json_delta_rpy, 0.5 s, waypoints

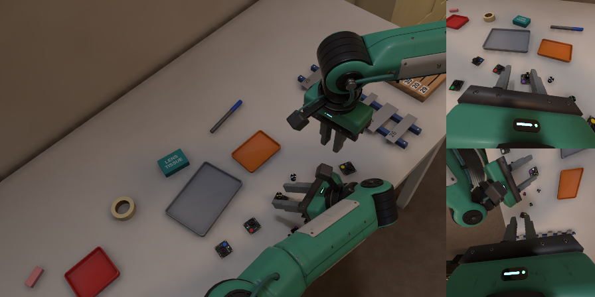R 627 -167 216, -1 0 -100, 99 12 -1, 17. L 659 -70 67, 78 37 -50, 32 -93 -19, 42. Camera 360 204 870, 51 -26 -82, -62 -77 -13

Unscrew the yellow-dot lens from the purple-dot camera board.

{"right": {"position": {"x": 56.4, "y": 74.6, "z": -72.7}, "rotation": {"roll": 0.0, "pitch": -0.3, "yaw": -45.8}}, "left": {"position": {"x": 1.0, "y": -13.8, "z": -8.3}, "rotation": {"roll": -8.8, "pitch": -6.9, "yaw": 3.4}}}
